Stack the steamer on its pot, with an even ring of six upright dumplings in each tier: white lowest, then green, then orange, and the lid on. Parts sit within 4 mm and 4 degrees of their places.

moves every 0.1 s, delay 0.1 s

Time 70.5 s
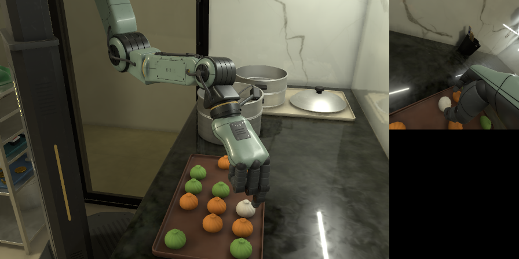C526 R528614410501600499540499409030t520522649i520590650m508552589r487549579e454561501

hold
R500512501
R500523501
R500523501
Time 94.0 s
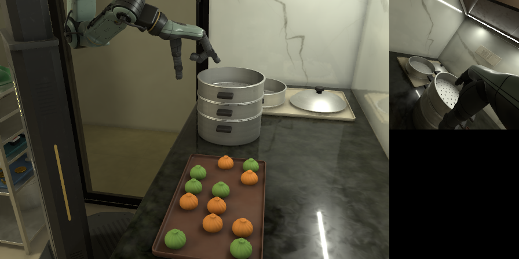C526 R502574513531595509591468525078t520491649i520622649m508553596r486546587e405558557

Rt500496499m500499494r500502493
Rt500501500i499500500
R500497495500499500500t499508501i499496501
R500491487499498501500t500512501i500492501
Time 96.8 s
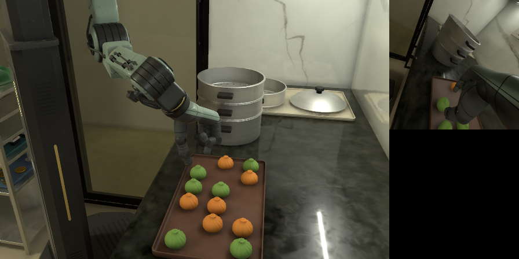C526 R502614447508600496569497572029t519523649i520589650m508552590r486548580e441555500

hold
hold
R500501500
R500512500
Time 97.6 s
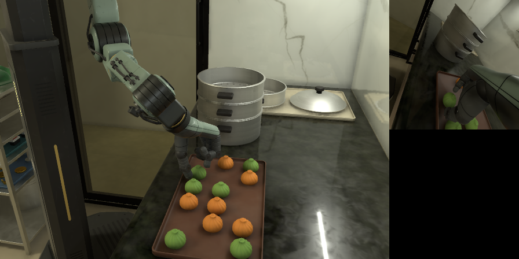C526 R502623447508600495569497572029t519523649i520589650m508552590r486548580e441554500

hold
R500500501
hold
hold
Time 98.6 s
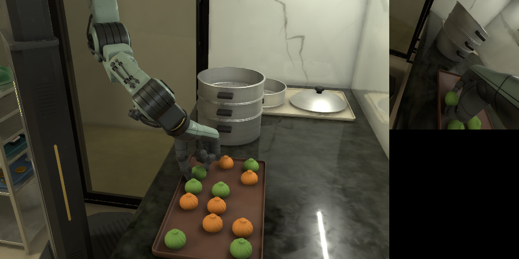C526 R502624447509600495569498572020t520529649i520585650m508552589r486548580e441554500

Rt500503499i500496499m500500498r500500498
R500500500500499500500t500504498i500495498m500500496r500500496
Rt501507499i501493499
R500496500i501494499m500500496r500500496
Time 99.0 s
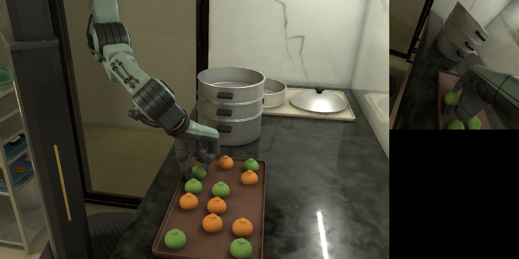C526 R502624447509600495569498573020t519529648i520583650m508552587r486549577e441554500

R500489500m500500496r500500497
R500479500t500506499m500500496r500500497
R500467500499500499500m500500496r500501497
R502457503499500498500
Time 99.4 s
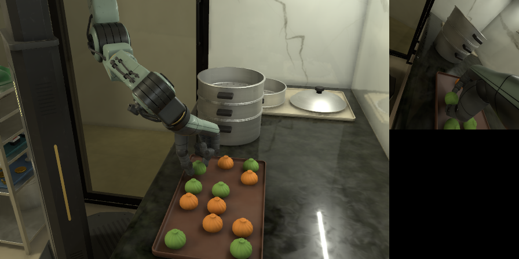C526 R502617447509599495569498573018t520530648i520583650m508552582r487549573e441555501

R505452506498500497500m500501497r500501497
R509451511498500496500
R513453516498500495500
R517457523498500495500m500500499r500501499
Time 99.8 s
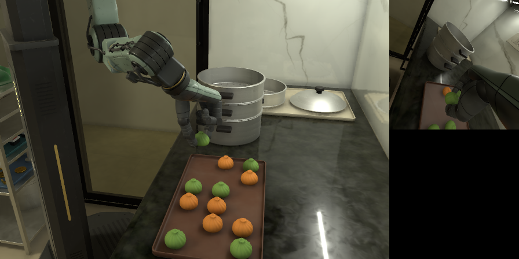C526 R505595450515599491569497573018t520531648i520582650m508553579r486550570e440556505

R519461530498500496500
R520467536499499496500
R519473541500499497500
R517479546
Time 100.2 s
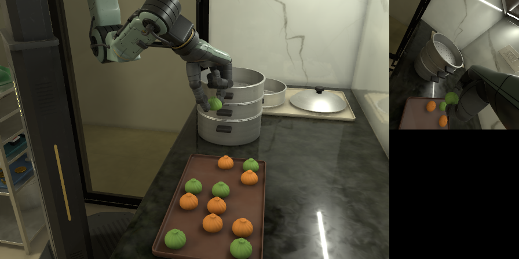C526 R513579464520597487568495573018t520531648i520582650m508553578r486551569e440558512

R515484549
R512489551501500501500
R508493552502500502500
R504496552503499503500
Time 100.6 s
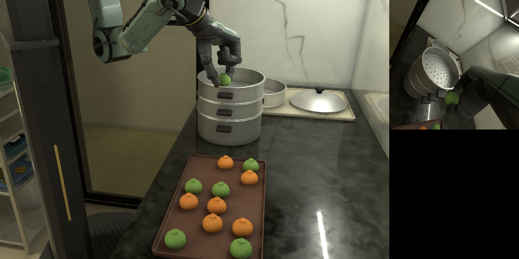C526 R519572486519597487568496573017t520531648i520582650m508553578r486551569e438560521

R501499552504499504500
R498503553504500504500
R495505552504500504500
R493507547504500504500
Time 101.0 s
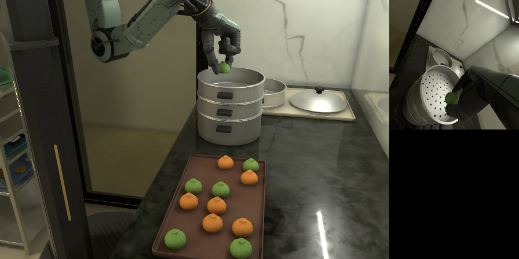C526 R519573510513599492568497573017t520531648i520582650m508553578r486551569e432562530

R492510538503500503500
R494509525
R497504510
hold
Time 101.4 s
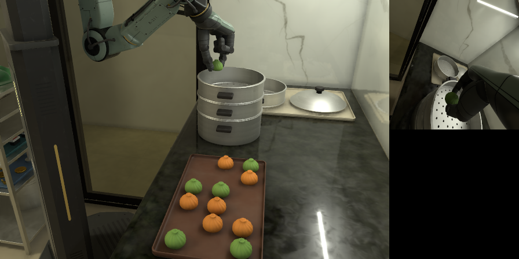C526 R516576524509599494568498573017t520531648i520582650m508553578r486551569e426562534

hold
hold
R500511500
R500522501
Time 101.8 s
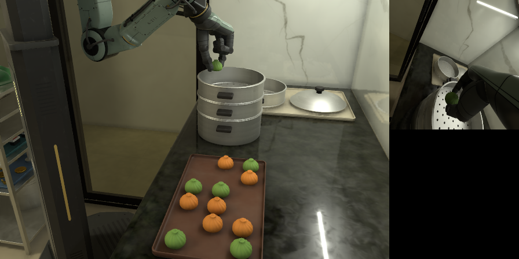C526 R516577524510599495568497573017t520531648i520582650m508553578r486551569e425562534

R500527501
R500526500501500500500
R500521500
R500514500500500500500
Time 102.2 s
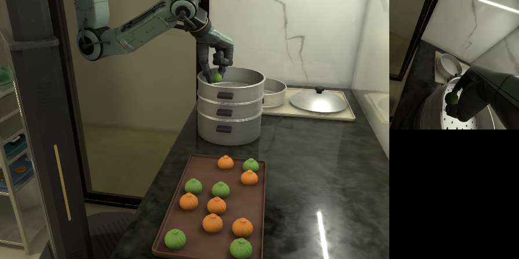C526 R516588524509600496568497573017t520531648i520582650m508553578r486551569e421562536

R500506500
R499502500
hold
hold
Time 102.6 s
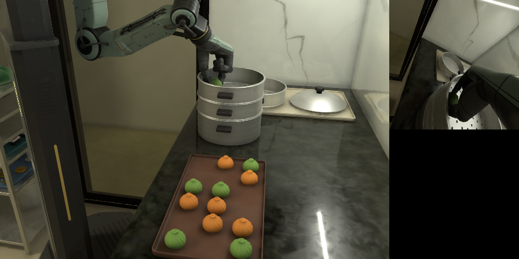C526 R516591524509600496568497573017t520531648i520582650m508553578r486551569e421562537

Rt501504499i500496499
Rt500501500i500499500
Rt500499500i500501500
hold
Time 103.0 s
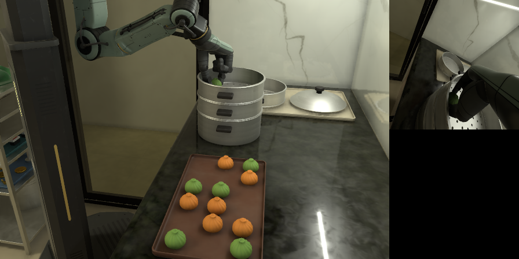C526 R516591524509600496568497573018t520531648i520582650m508553578r486551569e420562537

Rt500499500i500501500
Rt500499500i500501500
Rt500497500i500503500
Rt500494500i500505500m500499503r500499503
Ri500505500m500500507r500499506
Rt500496500m500499508r500498508
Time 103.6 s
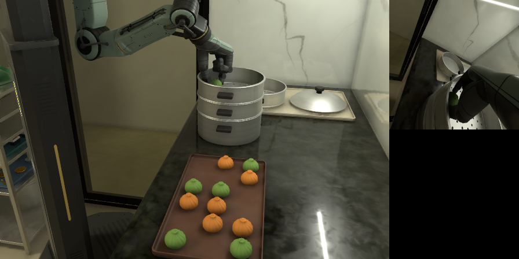C526 R516591524509599496568497573025t520526648i520587650m508552579r486550571e421562537

Rm500500507r500499506
Rm500500505r500499504
R500498500r500500502
R500488500
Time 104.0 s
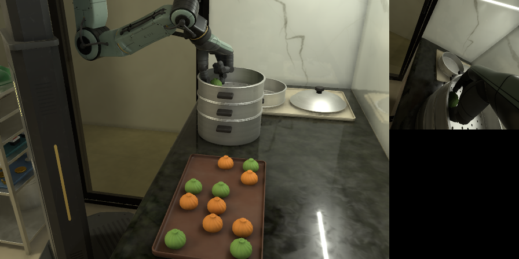C526 R516591524509600496568497573029t520523648i520590650m508552588r487548578e421562537

R500476500m500500501r500500501
R501465497499500500500
R503459490
R505469474499500499500
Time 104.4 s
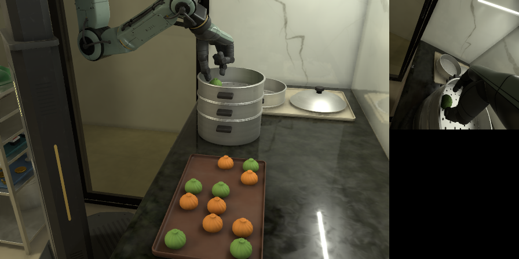C526 R516579523510599495568497573029t520523648i520590650m508552589r487548580e427562533

R506483458499500497500
R505494450498500497500
R503500447498500498500
R501505448498500498500
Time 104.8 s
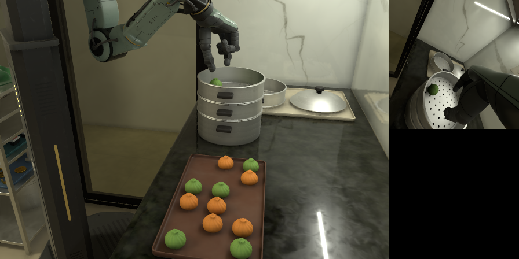C526 R518572505514599493568496573029t520523648i520590650m508552589r487548580e436561525

R500508449497500497500
R498510449
R495512450498500499500
R493515450
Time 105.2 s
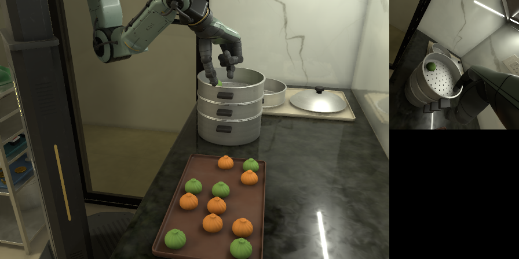C526 R518575482517598491568495574029t520523648i520590650m508552589r487548580e440559516

R492517451500501501500
R490519452501501502500
R488520454501500503500
R486522456501500504500
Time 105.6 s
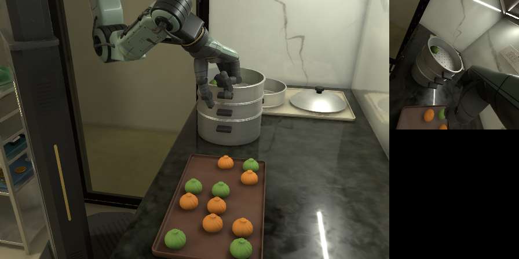C526 R514584460516598493568494573029t520523648i520590650m508552589r487548580e443556504

R484525457502500505500
R483528460503501505500
R482531463503501505500
R482535469502500505500
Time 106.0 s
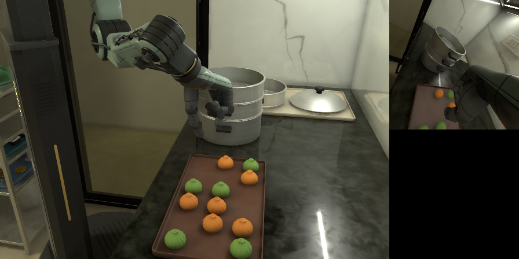C526 R506595442509600498568495573029t520523648i520590650m508552589r487548580e445550491

R483536475502500505500
R487535483501500504500
R492531491500500503500
R497519497500500502500
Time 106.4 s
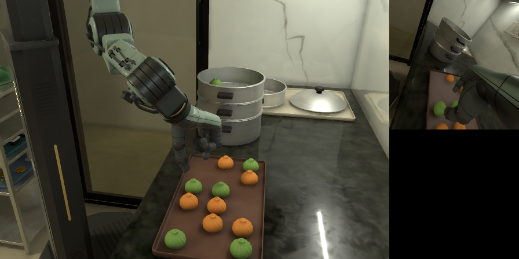C526 R500611432503600502568496573029t520523648i520590650m508552589r487548580e447545482

hold
R500500500
hold
R500501500
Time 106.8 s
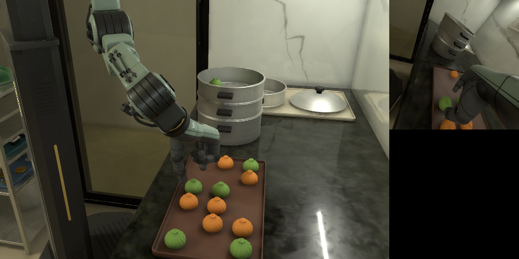C526 R499614431502600502568497573029t520523648i520590650m508552589r487548580e447544482

R500510500
R500521500
R500522500
R500517500
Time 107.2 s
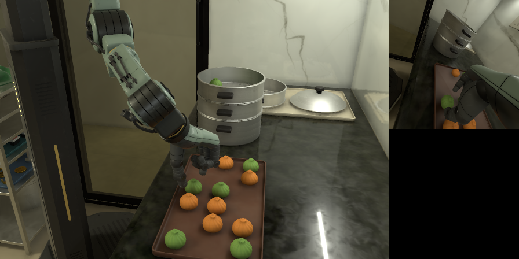C526 R499621431502600502569497573029t520523648i520590650m508552589r487548580e448543480

R500509500
hold
R500500500
hold
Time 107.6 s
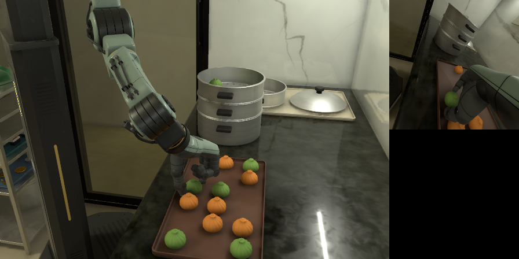C526 R499624431502600502568497573029t520523648i520590650m508552589r487548580e448542479

Rt500501500
Rt500504500i500496500
Rt500508500i500492500
Rt500510500i500490500
Rt500510500i501489500
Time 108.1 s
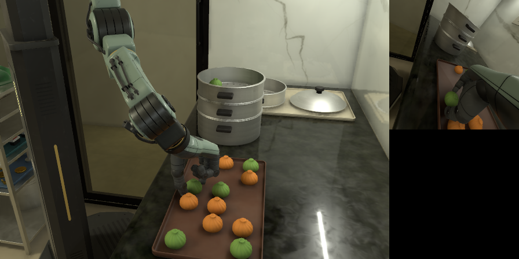C526 R499624431502600502569497573022t520528648i520585650m508552589r487548580e448542479

Rt500500499i500498499
Rt500503498i500495498m500500497r500500497
Rm500500496r500500496
R500499500t501508499i501494499
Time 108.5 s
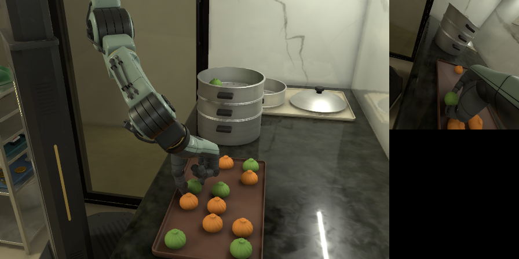C526 R499624431502600502569497573020t519528648i520583650m508552588r487548578e448542479

R500493500m500500496r500500497
R500487501m500500496r500500497
R500476501500501500500i500494499m500500496r500500497
R501466503500503500500t500505499m500500496r500501497
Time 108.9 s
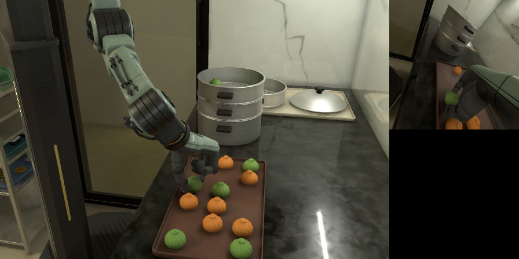C526 R499620431502600502569497573018t520530648i520583650m508552583r487549574e447544482

R503464509500505500500
R505466517500506500500m500501497r500501497
R507467522501507501500
R509469528501509500500
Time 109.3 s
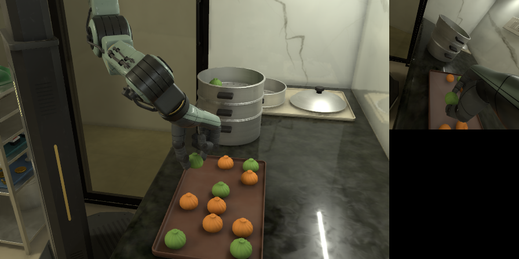C526 R501604436502600501574498567018t519530648i520582650m508553579r487550570e444550491

R510470532501510500500t501505499r500501499
R512471537501511500500
R513471540501513500500
R514473542501514500500
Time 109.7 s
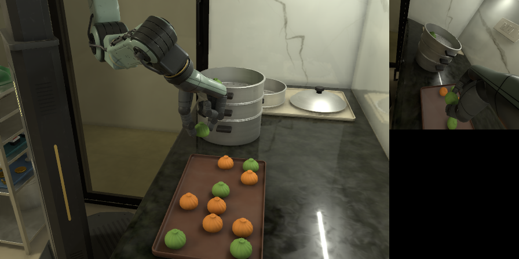C526 R505590451502600500584498554018t519531648i520582650m508553578r487551569e441556505

R514475543501514500500
R514477544501514499500
R515479545501514499500
R515481545501514500500
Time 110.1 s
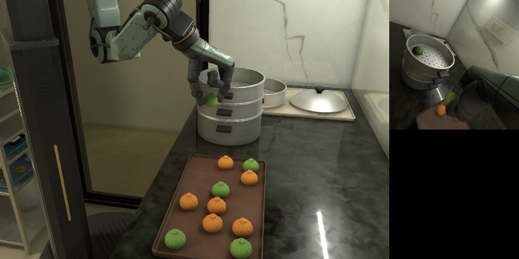C526 R511579470502600500594498534018t520531648i520582650m508553578r487551569e437560519

R514482545501515500500
R515483546501514499500
R515485546500514499500
R514487544500513499500
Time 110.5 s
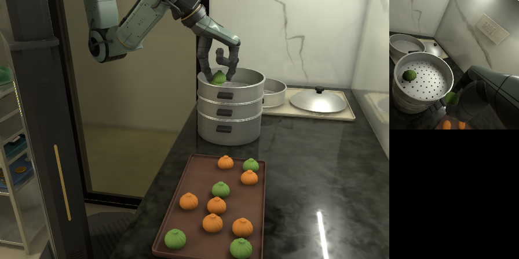C526 R518571491502600500599498512018t520531648i520582650m508553578r487551569e432562529

R514489544501512499500
R514493542501511499500
R513496540501510500500
R513500540501509500500
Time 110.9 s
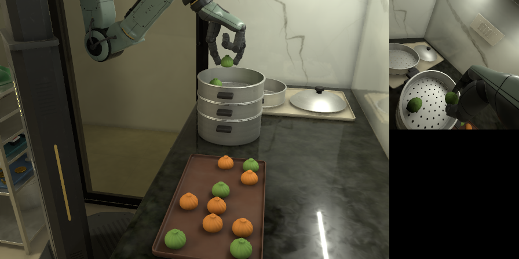C526 R524567510502600499600498493018t520531648i520582650m508553578r487551569e429562533

R513506541500509499500
R511514537500508499500
R507521525501506500500
R504522513501504500500
